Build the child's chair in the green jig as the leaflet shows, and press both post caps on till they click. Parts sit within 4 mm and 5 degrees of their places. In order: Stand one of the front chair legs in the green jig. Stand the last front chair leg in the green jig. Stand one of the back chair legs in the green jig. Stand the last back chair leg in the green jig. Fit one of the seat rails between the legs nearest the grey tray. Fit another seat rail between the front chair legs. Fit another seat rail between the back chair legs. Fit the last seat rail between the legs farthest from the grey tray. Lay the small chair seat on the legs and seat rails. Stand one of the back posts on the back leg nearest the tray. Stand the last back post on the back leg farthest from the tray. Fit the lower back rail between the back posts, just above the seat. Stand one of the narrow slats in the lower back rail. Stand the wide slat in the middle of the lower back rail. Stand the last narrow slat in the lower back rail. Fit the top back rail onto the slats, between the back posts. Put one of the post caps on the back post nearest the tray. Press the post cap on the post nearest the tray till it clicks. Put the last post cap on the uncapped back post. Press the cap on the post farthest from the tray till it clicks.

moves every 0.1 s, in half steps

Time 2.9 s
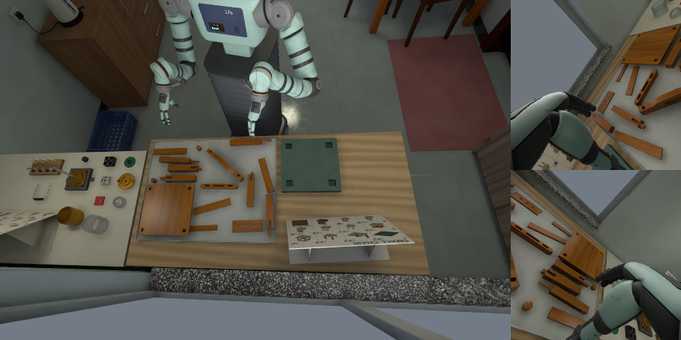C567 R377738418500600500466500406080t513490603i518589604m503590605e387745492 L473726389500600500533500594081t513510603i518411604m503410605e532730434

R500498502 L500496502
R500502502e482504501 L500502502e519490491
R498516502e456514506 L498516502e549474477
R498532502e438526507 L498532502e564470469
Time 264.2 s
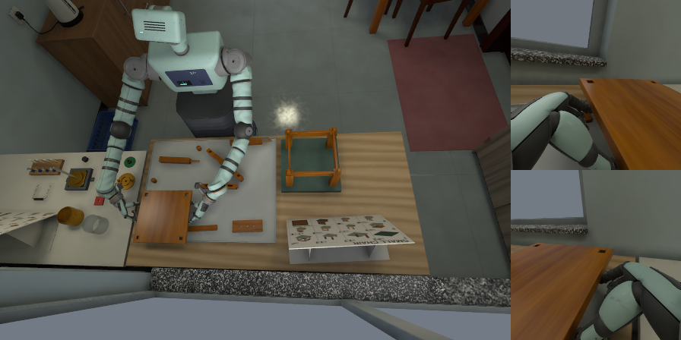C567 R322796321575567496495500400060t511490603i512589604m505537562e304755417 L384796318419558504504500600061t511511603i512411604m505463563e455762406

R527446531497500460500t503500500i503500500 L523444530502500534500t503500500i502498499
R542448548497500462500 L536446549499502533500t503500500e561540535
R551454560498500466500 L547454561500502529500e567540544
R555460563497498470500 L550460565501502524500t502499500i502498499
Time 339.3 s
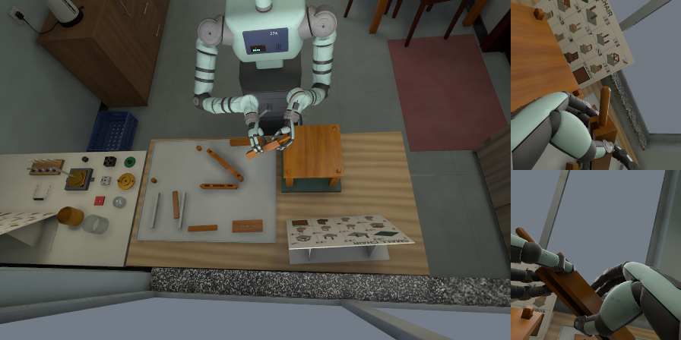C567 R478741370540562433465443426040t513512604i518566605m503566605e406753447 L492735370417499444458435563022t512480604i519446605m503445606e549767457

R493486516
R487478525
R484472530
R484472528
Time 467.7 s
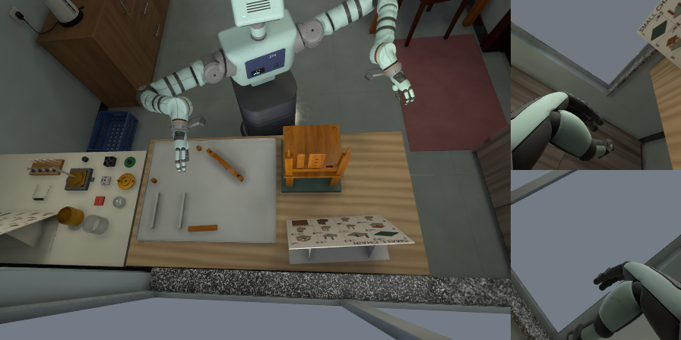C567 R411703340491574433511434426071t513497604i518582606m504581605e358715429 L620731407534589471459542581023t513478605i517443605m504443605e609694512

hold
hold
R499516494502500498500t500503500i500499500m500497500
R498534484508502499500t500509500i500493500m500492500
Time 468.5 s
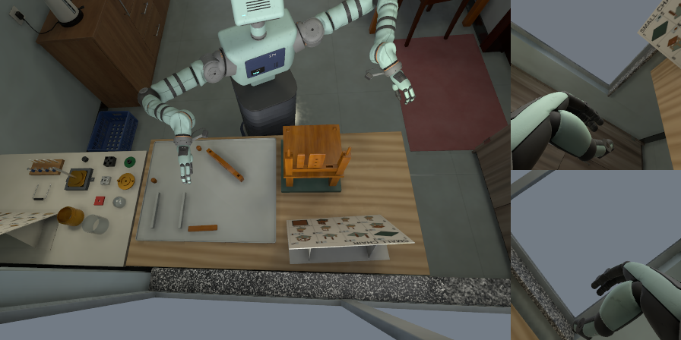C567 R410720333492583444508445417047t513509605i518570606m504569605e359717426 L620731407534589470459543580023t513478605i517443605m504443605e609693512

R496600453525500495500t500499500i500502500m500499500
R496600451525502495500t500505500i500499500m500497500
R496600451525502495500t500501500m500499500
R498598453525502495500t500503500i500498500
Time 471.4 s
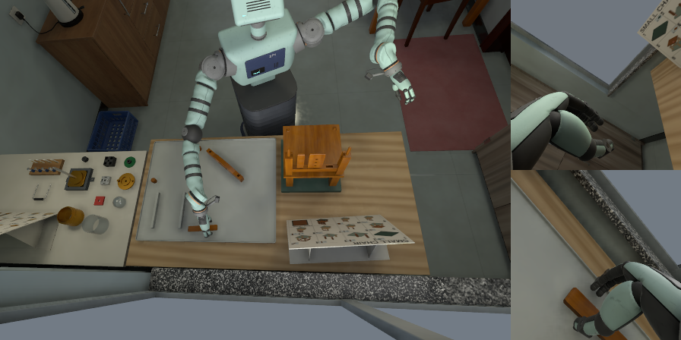C567 R409800301500600500501500400043t513511605i518567606m504567605e398746397 L620731407534589470459543580023t513478605i517443605m504443605e609693513

R501520504
R499514504
R498506502500500500500
R499500504
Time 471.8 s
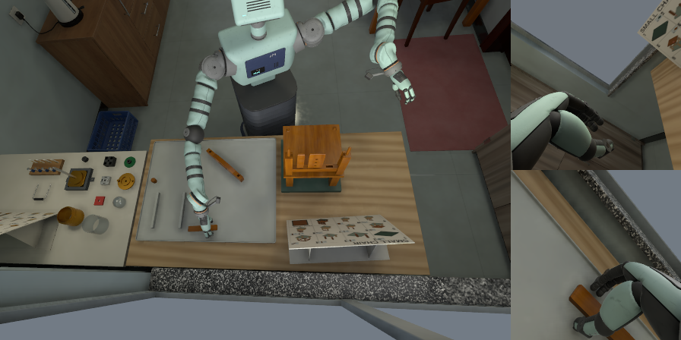C567 R409803301500600500501500400043t513511605i518567606m504567605e400747397 L621731407534589470459543580023t513478605i517443605m504443605e609693513

Ri500501499
hold
Rt500503500i500497500m500497500
Rt500505500i500495500m500495500
hold
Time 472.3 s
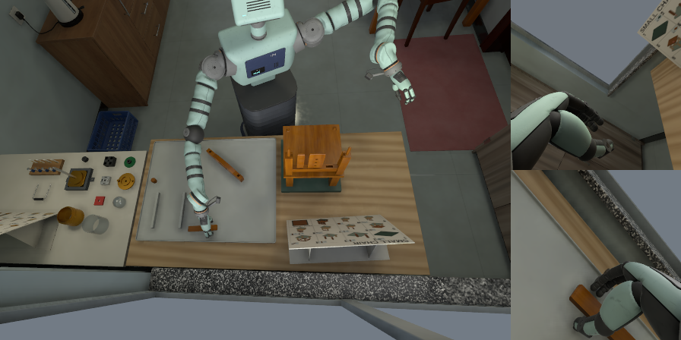C567 R409803301500600500501500400041t513512605i518565605m504565605e400747397 L621731407534589470459543580023t513478605i517443605m504443605e609693513

Rt500505500i500495500m500495500
Rt500505500i500495500m500495500
Rm500495500
Rt500505500i500495500m500495500
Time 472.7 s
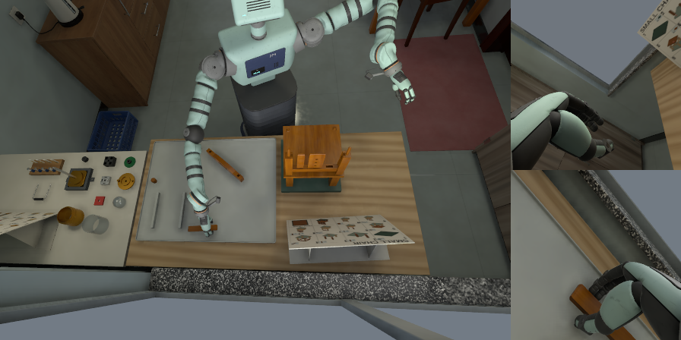C567 R409803301500600500501500400032t513514605i518559605m504559605e400747397 L621731407534589470459543580023t513478605i517443605m504443605e609693513

Rt500505500i500495500m500495500
Rt500506500i500495500m500495500
Rt500506500i500495500m500495500
Rt500507500i500495500m500495500
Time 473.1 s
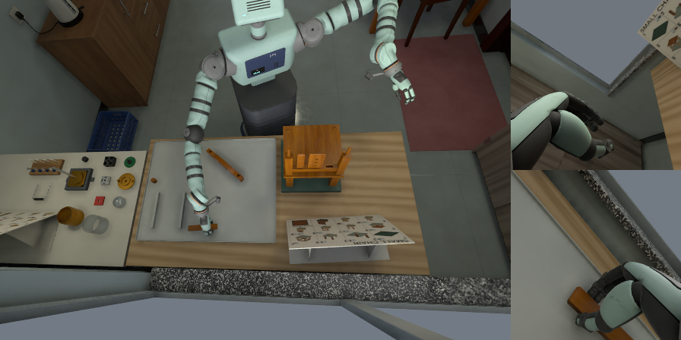C567 R409803301500600500501500400024t513517605i518554605m504554606e400747397 L621731407534589470459543580023t513478605i517443605m504443605e609693512

Rt500503500i500495500m500500499
Rt500506499i500498499m500499499
Rt500511497i500496498m500497498
Rt501516496i500494497m500495498
Rt501516496i499493497
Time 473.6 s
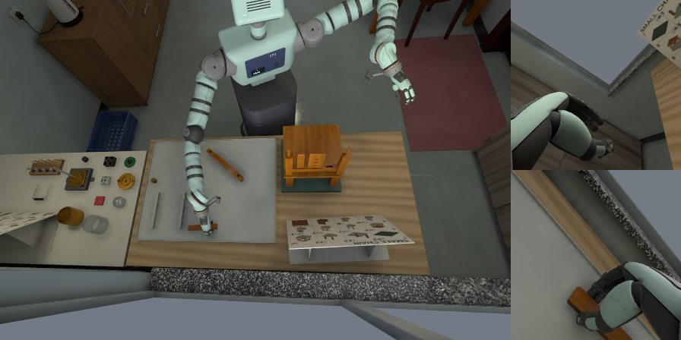C567 R409803301500600500501500400021t513518605i518552605m504553605e400747397 L621731407534589470459543580023t513478605i517443605m504443605e609693512

hold
hold
R500482502
R500464502i500492498
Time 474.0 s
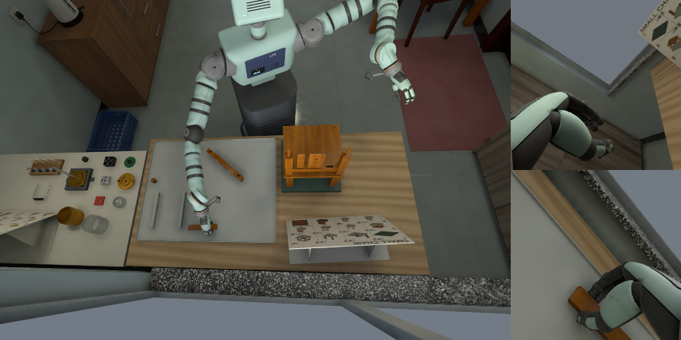C567 R409802301500600500501500400021t513519605i517553605m504553605e399747397 L621731407534589470459543581023t513478605i517443605m504443605e609693513

R507442507498498502500
R520426517495494507500
R548428537489488519500
R574442552484482528500
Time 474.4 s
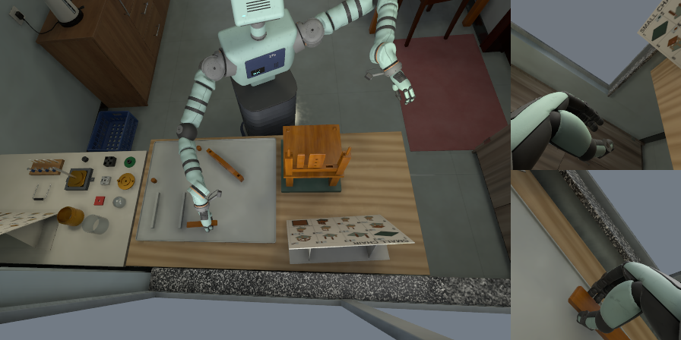C567 R414788305492600495506496400021t513519604i517553605m504553605e391745400 L620731407534589470459543580023t513478605i517443605m504443605e609693513

R587452560481478534500
R588458562479476534500
R587462560480476532500
R581466555484480532500
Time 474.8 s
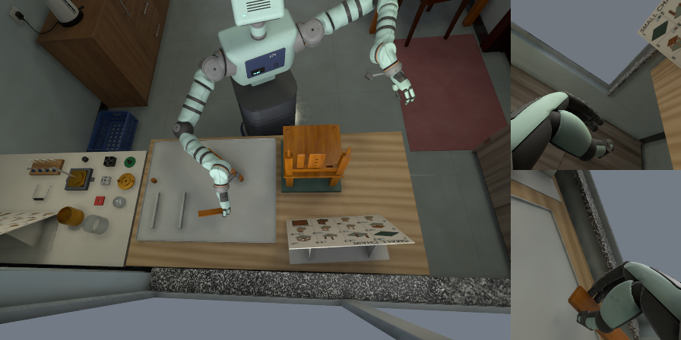C567 R432779317470592476525484405021t513519604i517553605m504553605e387747403 L621731407534589470459543580023t513478605i517443605m504443605e609693513

R568470547486482526500
R555476540487486520500
R540482530490490515500
R524486519494492511500e511498493
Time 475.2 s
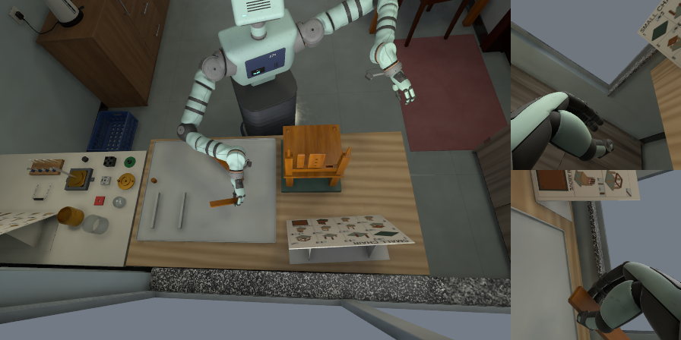C567 R445774325458583464538480410021t513519604i517553605m504553605e391749402 L621731407534589470459543580023t513478605i517443605m504443605e609693513

R513492512e507494495
hold
hold
hold
hold
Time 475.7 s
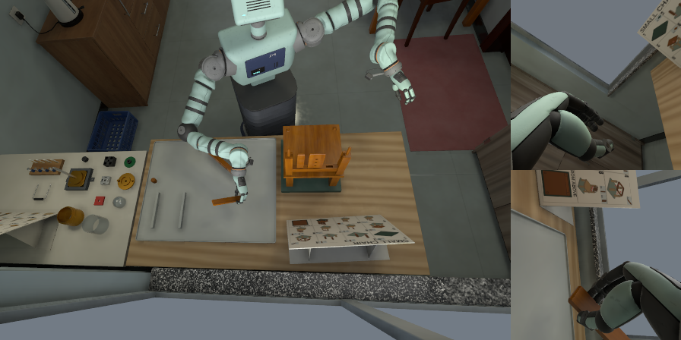C567 R446773326457582462541480411021t513519604i517553605m504553605e392749401 L621731407534589470459543580023t513478605i517443605m504443605e609693513

R498498500
hold
R498498500
hold
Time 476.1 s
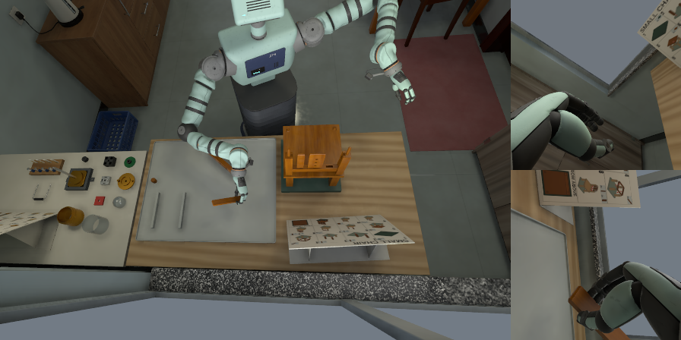C567 R446773326457582462541480411021t513519604i517553605m504553605e392748401 L621731407534589470459543580023t513478605i517443605m504443605e609693513

hold
hold
R499490504e506506503 L497490504
R499476504498500500500e515510512 L497476504e502490498
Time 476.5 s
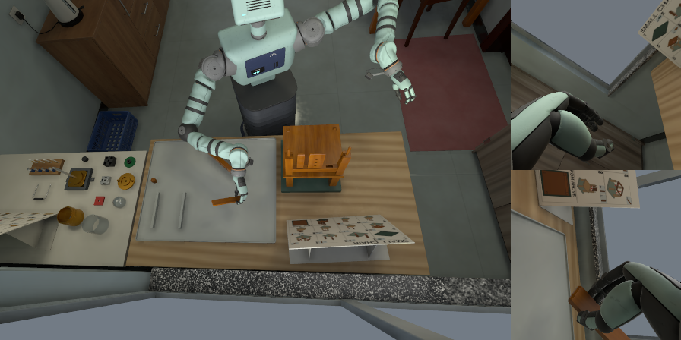C567 R446773326457582462541480411021t513519604i517553605m504553605e392749402 L621731407534589470459543580023t513478605i517443605m504443605e609693513

R498458502e522504519 L497458504e504478499
R497446504e527494522 L497448506498500500500e504474499
R499444504e532490520 L497444506e506476497
R498452502e530486518 L499452504e507482495
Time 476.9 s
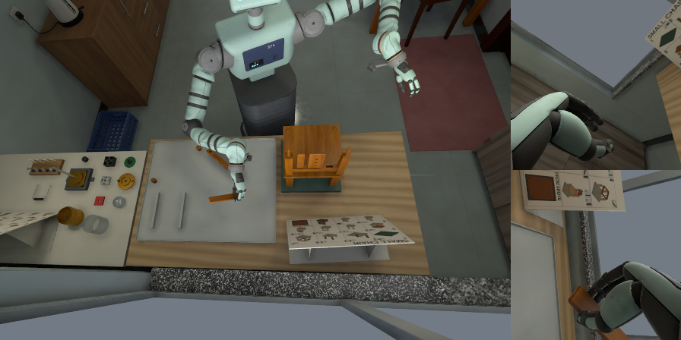C567 R446760326457582462541480411021t513519604i517553605m504553605e397748406 L620718408534589469459544580023t513478605i517443605m504443605e609687514

R498460500t500514497m500495499e526484518 L500460500e507484493
R500464500e528486518 L500464498e507486491
R500470500e532488520 L498468498502500500500e507490491
R500482502e531494522 L498480500e507496491
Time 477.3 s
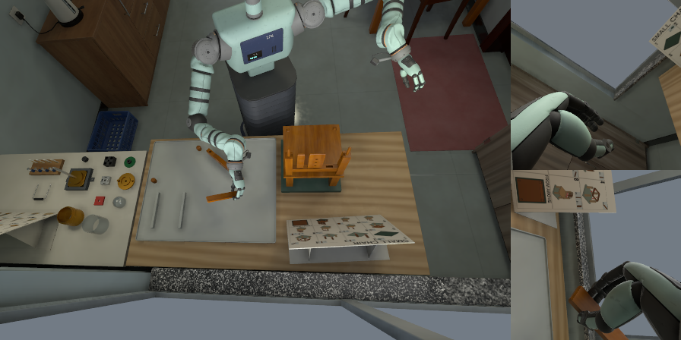C567 R446753326457582462541480411021t512519604i517553605m503553606e403745410 L621711407534589470459543581023t513478605i517443605m504443605e610683513

R497496504500500502500e526506516 L498494502e505506493
R498500502 Le503512494
R498498500500500500500
hold
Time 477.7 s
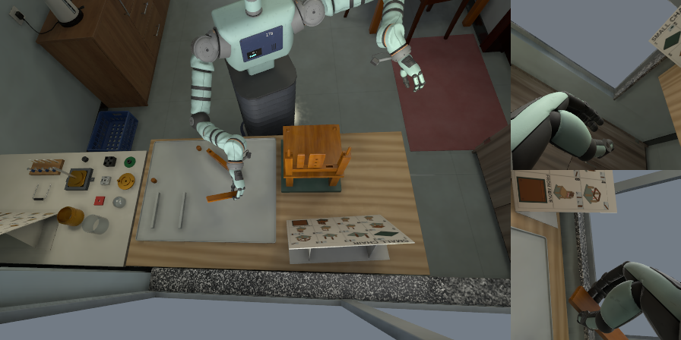C567 R446754326456582462541480411021t512519604i517553605m503553606e406746413 L621712407534589471459542581023t513478605i517443605m504443605e611684512

R498496502
R501492510498500502500 L490492501500502500500t500505500i500495500m500495500
R505486525497498504500 L476488495502506500500
R512478544495494509500 L455482488504510503500
